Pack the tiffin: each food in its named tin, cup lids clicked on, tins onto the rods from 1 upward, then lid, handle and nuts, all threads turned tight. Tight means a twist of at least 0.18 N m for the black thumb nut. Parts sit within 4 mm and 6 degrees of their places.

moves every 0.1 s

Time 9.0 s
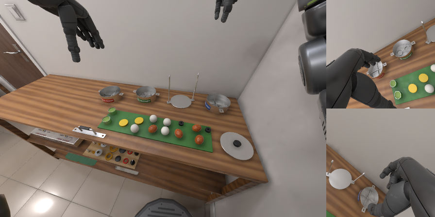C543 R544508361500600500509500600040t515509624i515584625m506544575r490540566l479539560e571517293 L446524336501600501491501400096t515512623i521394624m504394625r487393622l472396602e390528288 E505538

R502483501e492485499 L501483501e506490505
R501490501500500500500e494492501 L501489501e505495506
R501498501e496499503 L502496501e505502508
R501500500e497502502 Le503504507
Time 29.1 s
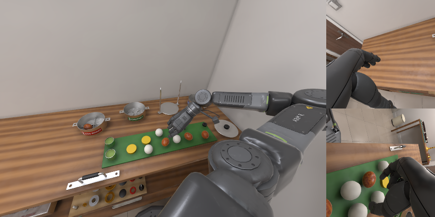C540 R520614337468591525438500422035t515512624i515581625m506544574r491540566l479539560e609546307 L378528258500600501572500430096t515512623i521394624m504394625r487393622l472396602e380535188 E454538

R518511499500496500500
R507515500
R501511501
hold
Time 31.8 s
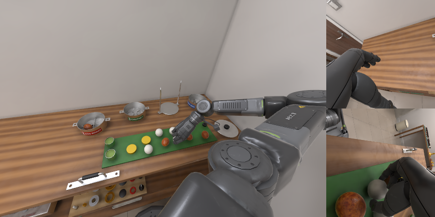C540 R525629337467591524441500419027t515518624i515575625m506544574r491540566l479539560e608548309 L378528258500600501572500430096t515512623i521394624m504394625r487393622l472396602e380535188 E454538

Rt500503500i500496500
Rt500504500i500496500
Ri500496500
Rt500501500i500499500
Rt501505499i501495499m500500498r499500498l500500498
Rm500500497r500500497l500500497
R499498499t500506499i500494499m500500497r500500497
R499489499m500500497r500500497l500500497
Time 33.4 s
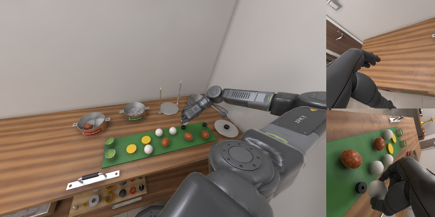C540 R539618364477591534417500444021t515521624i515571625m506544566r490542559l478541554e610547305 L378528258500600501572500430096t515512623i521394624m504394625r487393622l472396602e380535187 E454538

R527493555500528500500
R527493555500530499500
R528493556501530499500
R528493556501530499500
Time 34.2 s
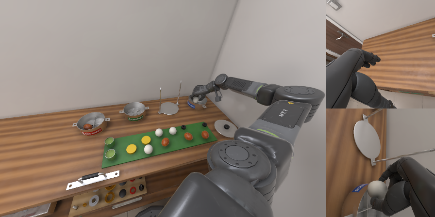C540 R565613413510592539403500526020t515522624i515570625m506544566r490542559l478541554e602549318 L378528258500600501572501430096t515512623i521394624m504394625r487393622l472396602e380535187 E454538

R526494555501520499500
R522495547501516499500
R516497534501511499500
R509504519501506499500
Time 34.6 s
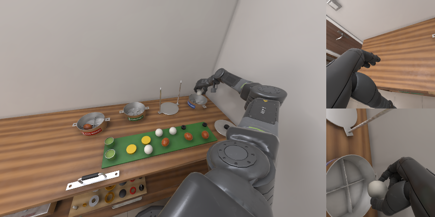C540 R576611433519592535412500548020t515522624i515570625m506544566r490542559l478541554e591556330 L378528258500600501572500430096t515512623i521394624m504394625r487393622l472396602e380535187 E454538

R503510507
R501507501
R500501500
R499499499
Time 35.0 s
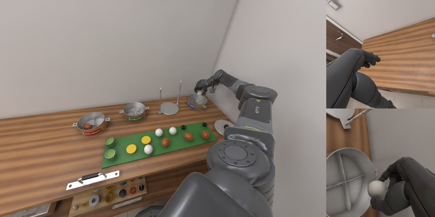C540 R577614435520591536413500550020t515522624i515570625m506544566r490542559l478541554e589558332 L378528258500600501572500430096t515512623i521394624m504394625r487393622l472396602e380535187 E454538

hold
R499500499
R499507499
R498516498
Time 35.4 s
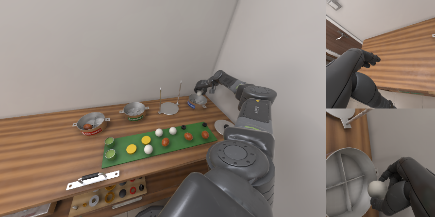C540 R577616435520591536413500550020t515522624i515570625m506544566r490542559l478541554e589559332 L378528258500600501572500430096t515512623i521394624m504394625r487393622l472396602e380535187 E454538

R498523498
R498526499
R499522499
R500515499
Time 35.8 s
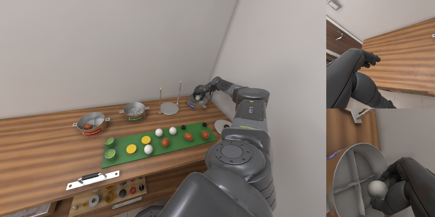C540 R576627435520591536413500550020t515522624i515570625m506544566r490542559l478541554e587561333 L378528258500600501572500430096t515512623i521394624m504394625r487393622l472396602e380535187 E454538

R500507499499500500500
hold
hold
hold
hold
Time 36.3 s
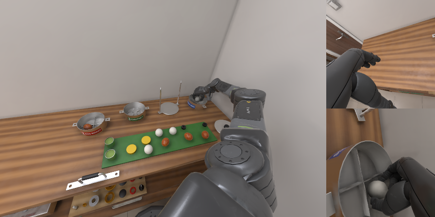C540 R577629435520592535413500550020t515522624i515570625m506544566r490542559l478541554e586563334 L378528258500600501572500430096t515512623i521394624m504394625r487393622l472396602e380535187 E454538

hold
R499497498
hold
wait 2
Rt500502500i501498500
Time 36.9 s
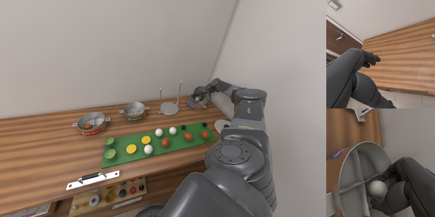C540 R576628434520591535413501550020t515522624i515570625m506544566r490542559l478541554e586562334 L378528258500600501572500430096t515512623i521394624m504394625r487393622l472396602e380535187 E454538

Rt501500500i500499500
Rt500499500i500501500
Rt500498500i500502500
Rt500498500i500503500
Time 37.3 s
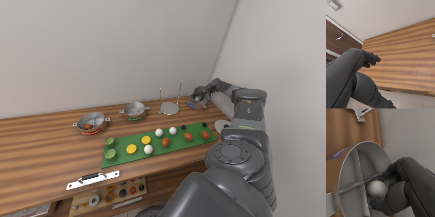C540 R576628434520591535413500550022t515520624i515571625m506544566r490542559l478541554e586562334 L378528258500600501572500430096t515512623i521394624m504394625r487393622l472396602e380535187 E454538

Rt500496500i500504500m500500501r500500501l500500501
Rt500494500i500507500m500500504r500500502l501499502
Rm500500506r500501503l501499504
Rm500500506r500501503l501498503
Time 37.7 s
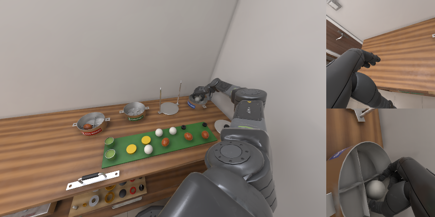C540 R576628434520592535413500550031t515515624i515578625m506543570r490542561l479540556e586562334 L378528258500600501572500430096t515512623i521394624m504394625r487393622l472396602e380535187 E454538

Rr500500502l500499503
R500492499m500500502r500500502
R500481499
R498474497m500500501r500499501
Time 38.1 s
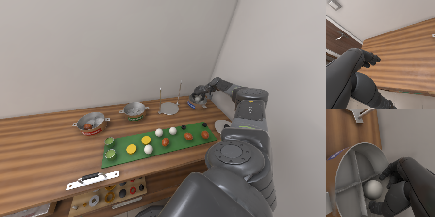C540 R577625434520592535413501549032t515514624i515579625m506543574r490542564l478539559e587561333 L378528258500600501572500430096t515512623i521394624m504394625r487393622l472396602e380535187 E454538

R495475492500500501500r500499501l501500501
R488479482498499501500
R479486468497498502500r500499501
R471490457496497503500
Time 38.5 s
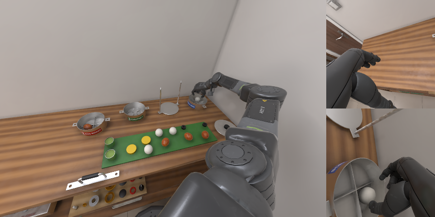C540 R571617427519593533412500548032t515514624i515579625m506543574r490541565l479539560e594554327 L378528258500600501572500430096t515512623i521394624m504394625r487393622l472396602e380535187 E454538

R467492451494496503500
R465494448493495503500e517483478
R464495448492495504500
R464497448492495505500
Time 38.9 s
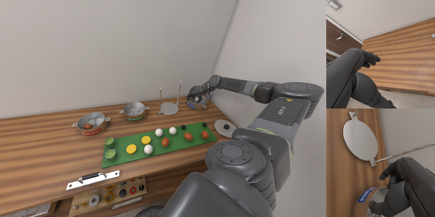C540 R557615405512596526410500543032t515514624i515579625m506543574r490540566l479539560e602546317 L378528258500600501572500430096t515512623i521394624m504394625r487393622l472396602e380535187 E454538

R465498449491495504500
R464499448491495504500
R464499448491495504500
R464499449491495503500
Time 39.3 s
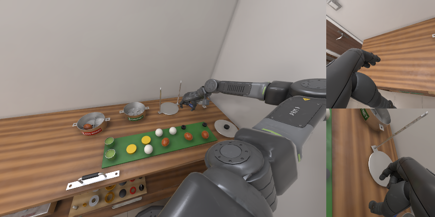C540 R541614383505599514407500536032t515514624i515579625m506543574r490540566l479539560e605540311 L378528258500600501572500430096t515512623i521394624m504394625r487393622l472396602e380535187 E454538

R464499450492495503500
R464499449493496503500
R466499450494496502500
R470500457495497502500
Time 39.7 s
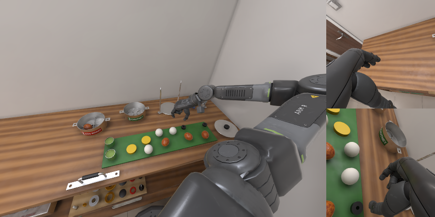C540 R526614361501600505405500530032t515514624i515579625m506543574r490540566l479539560e605536309 L378528258500600501572500430096t515512623i521394624m504394625r487393622l472396602e380535187 E454538

R477502468496498501500
R486507480497499501500
R493513491
R498512498
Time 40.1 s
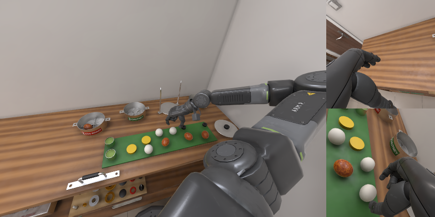C540 R520617351500600500404500528032t515514624i515579625m506543574r490540566l479539560e604535312 L378528258500600501572500430096t515512623i521394624m504394625r487393622l472396602e380535188 E454538

R499506500
hold
hold
R500499499
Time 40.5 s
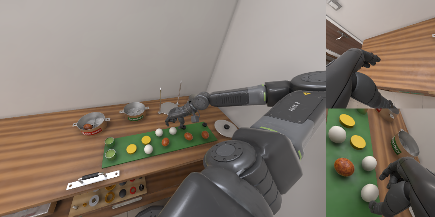C540 R520619351500600500404500528032t515514624i515579625m506543574r490540566l479539560e603536312 L378528258500600501572500430096t515512623i521394624m504394625r487393622l472396602e380535187 E454538

R500505500t500497500i500504500
R500515500
R500520500500499499500
R499520500
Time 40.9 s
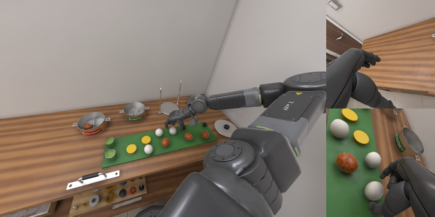C540 R520626351500600500404500527037t515511624i515583625m506543574r490540566l479539560e602537315 L378528258500600501572500430096t515512623i521394624m504394625r487393622l472396602e380535187 E454538

R499514500
R500506499
R500500499
hold
hold
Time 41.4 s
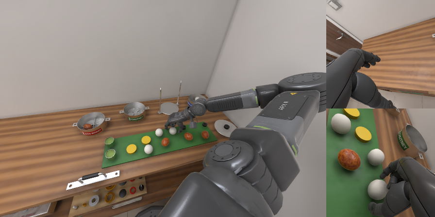C540 R520629351500600500404500527037t515511624i515583625m506543574r490540566l479539560e601539316 L378528258500600501572500430096t515512623i521394624m504394625r487393622l472396602e380535187 E454538

Rt500506500i500494500
hold
Ri500495500
Rt500503500i500495500
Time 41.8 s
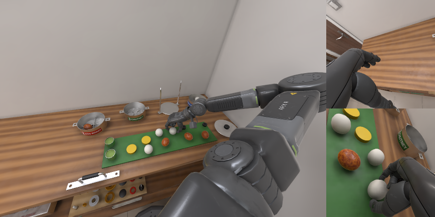C540 R520629351500600500404500527028t515517624i515577625m506543574r490540566l479539560e601539316 L378528258500600501572500430096t515512623i521394624m504394625r487393622l472396602e380535187 E454538

Rt500503500
Rt500503500i500495500
Rt500503500i500496500
Rt500503500i500496500
Rt500502500i500498500l500500499
Rt500505499i500495499m500500497r500500497l500500498
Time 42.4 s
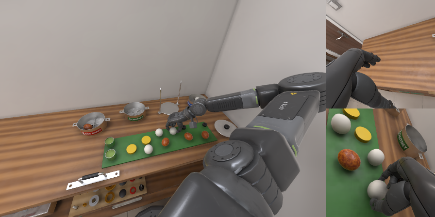C540 R520629351500600500404500527024t515519624i515573625m506543574r490540566l479539560e601539316 L378528258500600501572500430096t515512623i521394624m504394625r487393622l472396602e380535187 E454538

R500494500l501500497
R500484500t501506499i501494499m500500497r500500497
R503478504m500500497r500500497l501500497
R509481512500501500500m500500497
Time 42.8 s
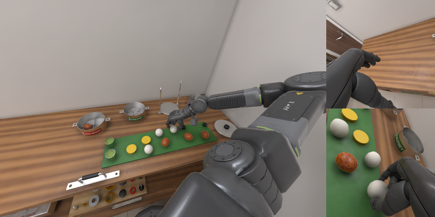C540 R520623352500600500404500527022t515520624i515571625m506544570r490540562l479539556e603537314 L378528258500600501572500430096t515512623i521394624m504394625r487393622l472396602e380535187 E454538

R518486525500503500500m500500497r500501498l500501498
R528490538500504500500t500505500m500500497r500501498
R535491547500504500500
R537491550500505500500
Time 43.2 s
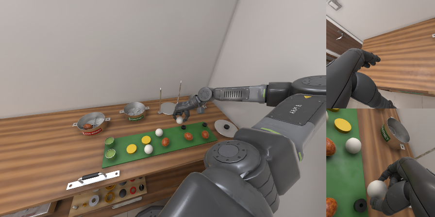C540 R532619367500600500405500532021t515521624i516571625m506544566r490541559l479540554e605539311 L378528258500600501572500430096t515512623i521394624m504394625r487393622l472396602e380535188 E454538

R538491551500506500500
R538491550500506500500
R538490551500507500500
R537491551500507499500t499505499i500494499r500501499l500501499
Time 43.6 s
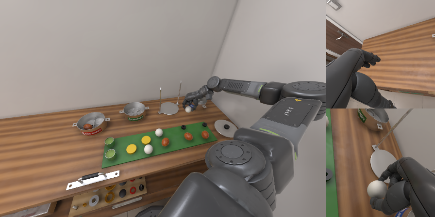C540 R548615389499600500409500541021t515521624i516571625m506544566r490541559l479540554e603545315 L378528258500600501572501430096t515512623i521394624m504394625r487393622l472396602e380535187 E454538

R538491551501506499500
R538490551501505500500
R534491545501505500500
R527494536
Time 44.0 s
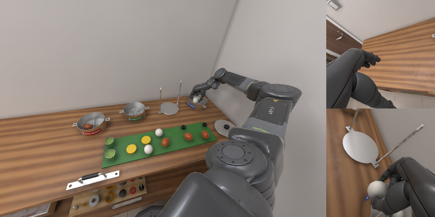C540 R564612410499600500412499548020t514522624i515570625m506544566r490542559l479541553e596553326 L378528258500600501572501430096t515512623i521394624m504394625r487393622l472396602e380535187 E454538

R518500524500502499500
R509508511t501506499
R503509503
R501504500501501499500
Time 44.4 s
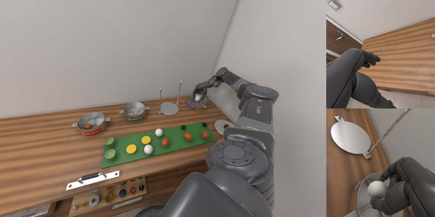C540 R569614417499600499413499549020t515522624i515570625m506544566r490542559l479541553e589558332 L378528258500600501572500430096t515512623i521394624m504394625r487393622l472396602e380535187 E454538

hold
hold
hold
R500508499
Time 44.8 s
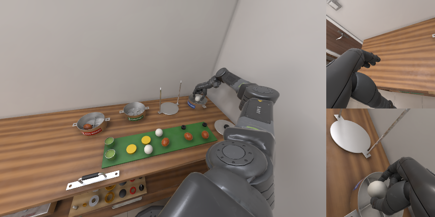C540 R569614417500600500413500550019t515522624i515570625m506544566r490542559l479541553e590558331 L378528258500600501572500430096t515512623i521394624m504394625r487393622l472396602e380535187 E454538

R499517499500500499500
R499523499
R499525499
R499522499
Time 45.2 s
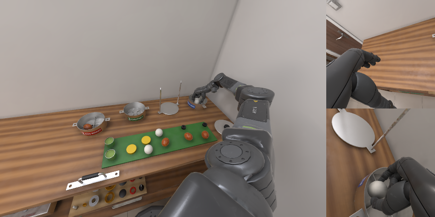C540 R569624417500600500413500550019t515522624i515570625m506544566r490542559l479541553e588560333 L378528258500600501572500430096t515512623i521394624m504394625r487393622l472396602e380535187 E454538

R499515499
R500507499
hold
hold
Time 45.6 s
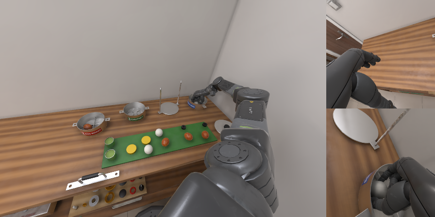C540 R569629417500600500413500550019t515522624i515570625m506544566r490542559l479541553e587561333 L378528258500600501572500430096t515512623i521394624m504394625r487393622l472396602e380535187 E454538

hold
Rt500503500i500497500
Rt500499500i500500501
Ri500501500
Rt500498500i500501500
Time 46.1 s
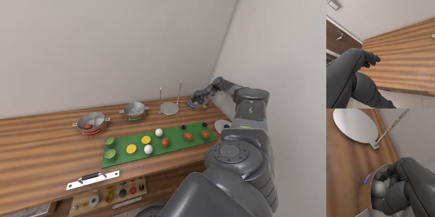C540 R569629417500600500413500550021t515521624i515571626m506544566r490542559l479541553e587561333 L378528258500600501572500430096t515512623i521394624m504394625r487393622l472396602e380535187 E454538

Rt500498500i500502499
Rt500497500i500503500
Rt500494500i500507500m500500503r500500502l500500502
Ri500507500m500500505r500498503l500500503
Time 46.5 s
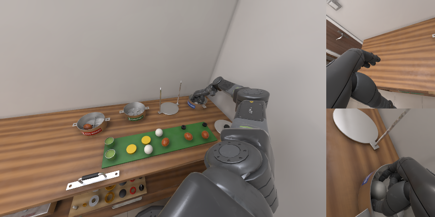C540 R569629417500600500413500550028t515516624i515576625m506543568r490542560l478541554e587561333 L378528258500600501572500430096t515512623i521394624m504394625r487393622l472396602e380535187 E454538

Rm500500506r500497504
Rm500500505r500498503
Rr500500502l500500502
Rr500500502
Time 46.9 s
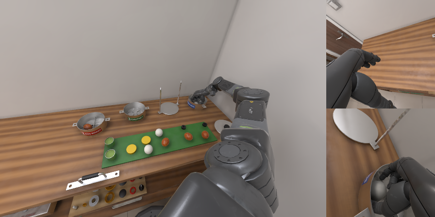C540 R569628417500600500413500550032t515514624i515579625m506543574r490539564l478541557e587561333 L378528258500600501572500430096t515512623i521394624m504394625r487393622l472396602e380535187 E454538

R499492499r500500502
R499480499r500501502l501498502
R497473496
R492475490500499500500l500499501
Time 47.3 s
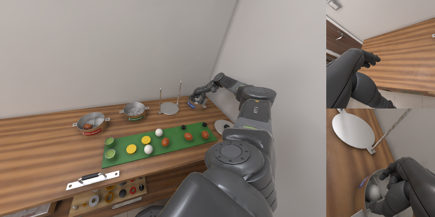C540 R568621416500600500413500550032t515514624i515580625m506543574r490540566l479539559e589559332 L378528258500600501572500430096t515512623i521394624m504394625r487393622l472396602e380535187 E454538

R480482480499499500500
R467489467498499501500
R458494457497499502500
R454496453497499502500e518484478
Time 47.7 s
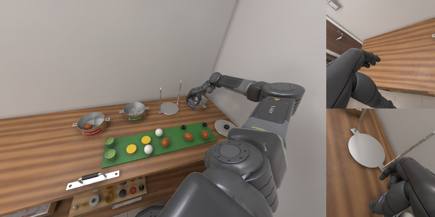C540 R554617401499600497412501548032t515514624i515580625m506543574r490540566l478539559e597550324 L378528258500600501572500430096t515512623i521394624m504394625r487393622l472396602e380535187 E454538

R451497452497499502500e514487481
R450497452497498503500e508488488
R451497451496498503500
R451497451496498502500
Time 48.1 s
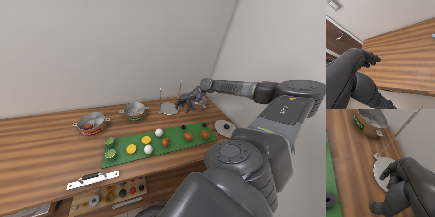C540 R533616381496600493411500547032t515514624i515580625m506543574r490540566l478539559e602545317 L378529258500600501572500430096t515512623i521394624m504394625r487393622l472396602e380535187 E454538

R451497452496498502500
R450497452496498502500
R451497452496499502500
R452497453496499502500
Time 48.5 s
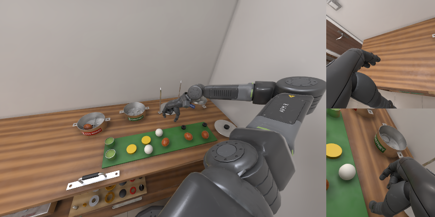C540 R512615360494599487410500544032t515514624i515580625m506543574r490540566l478539559e601543319 L378529258500600501572500430096t515512623i521394624m504394625r487393622l472396602e380535187 E454538

R457498458497499502500
R467500467
R478505478499500501500
R490512490
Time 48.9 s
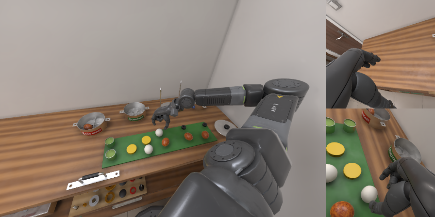C540 R499617348493599485410500543032t515514624i515580625m506543574r490540566l478539559e597547324 L378529258500600501572500430096t515512623i521394624m504394625r487393622l472396602e380535188 E454538

R497513497
hold
hold
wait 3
R500500500
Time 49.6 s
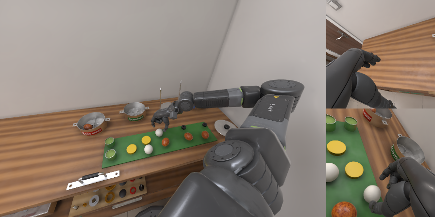C540 R499619347492599485410500543032t515514624i515580625m506543574r490540566l478539559e596548325 L378529258500600501572500430096t515512623i521394624m504394625r487393622l472396602e380535187 E454538

hold
R500500500
hold
hold
R500509499499500500500t500497500i500503500
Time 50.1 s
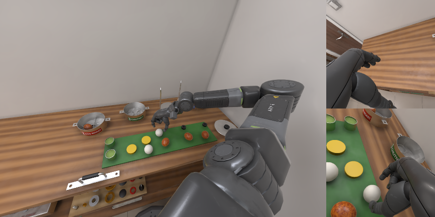C540 R499620348492599485410500544032t515514624i515580625m506543574r490540566l478539559e596548325 L378529258500600501572500430096t515512623i521394624m504394625r487393622l472396602e380535187 E454538

R500519499
R499521499t500497500
R500517500
R500509500
